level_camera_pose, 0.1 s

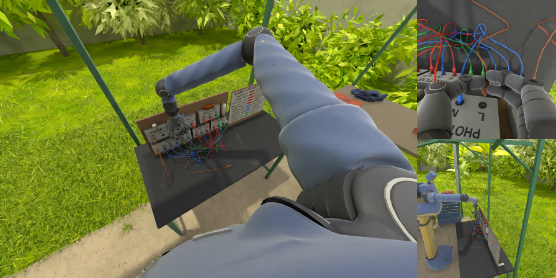R -187 700 636, 5 100 7, -85 8 -52, 1, tips 0 -14 159, 15 8 160, -15 12 160. Base. Head -23 49. Camera 919, 0 76 65, 100 0 0
R453675409505600507415508448001t500500500i500500500m500500500 B500500500 E500500

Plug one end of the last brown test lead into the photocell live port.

R453675410506600507414508450000t500520486i500485489m500482489
